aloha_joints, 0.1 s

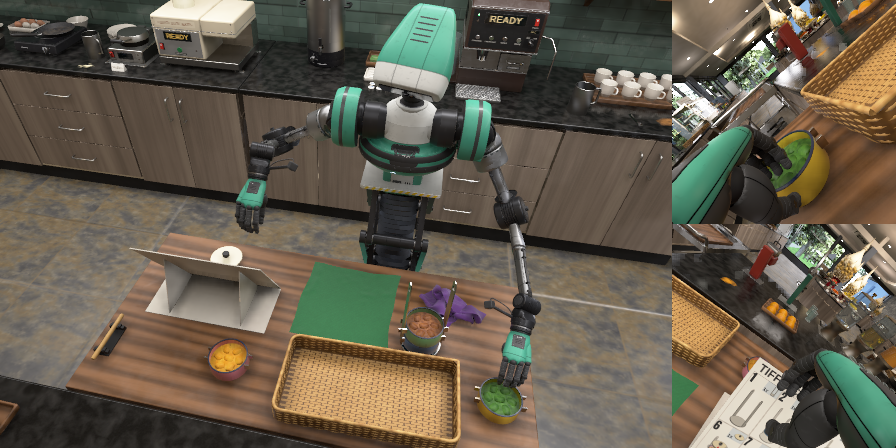R joints -21 53 39 130 58 -74 15, 400 -403 1133, 17 0 -99, 99 -1 17, 36, tips 15 21 125, 21 72 125, 4 73 125, -13 73 121, -27 75 110. L joints 16 32 -9 66 66 -26 -37, 590 373 859, 37 -6 -93, -91 17 -38, 28, tips 15 -25 124, 21 -68 126, 4 -68 125, -12 -69 122, -27 -71 109. Torso joints 386. Base. Camera 1391 35 2103, -73 -14 -67, -20 98 1
[0.282, 0.565, -0.165, 1.161, 1.144, -0.446, -0.650, 0.30, 0.015, -0.025, 0.124, 0.021, -0.068, 0.126, 0.004, -0.068, 0.125, -0.012, -0.069, 0.122, -0.027, -0.071, 0.109, -0.364, 0.933, 0.681, 2.270, 1.004, -1.298, 0.255, 0.38, 0.015, 0.021, 0.125, 0.021, 0.072, 0.125, 0.004, 0.073, 0.125, -0.013, 0.073, 0.121, -0.027, 0.075, 0.110, 0.386, 0.000, 0.000, 0.000]

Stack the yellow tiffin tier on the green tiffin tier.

[0.288, 0.557, -0.171, 1.131, 1.178, -0.429, -0.695, 0.29, 0.015, -0.025, 0.124, 0.021, -0.068, 0.126, 0.004, -0.067, 0.125, -0.012, -0.069, 0.122, -0.027, -0.071, 0.109, -0.365, 0.933, 0.682, 2.271, 1.004, -1.298, 0.255, 0.38, 0.015, 0.021, 0.124, 0.021, 0.072, 0.125, 0.004, 0.073, 0.125, -0.013, 0.073, 0.121, -0.027, 0.075, 0.110, 0.386, 0.000, 0.000, 0.000]
